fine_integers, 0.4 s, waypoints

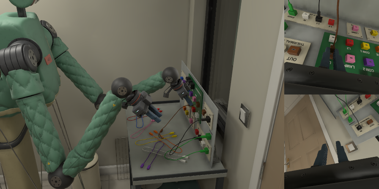R 666 -401 367, 72 -7 -69, 29 93 21, 24. L 894 -90 261, 55 0 -83, 0 100 0, 10. Base. Camera 501 -1434 983, 8 90 -44, 99 -10 -2
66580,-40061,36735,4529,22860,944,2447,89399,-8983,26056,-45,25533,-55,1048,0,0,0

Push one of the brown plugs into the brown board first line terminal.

66591,-40065,36736,4527,22862,937,2447,90403,-8721,25925,-42,25537,-51,5,-2,0,-1
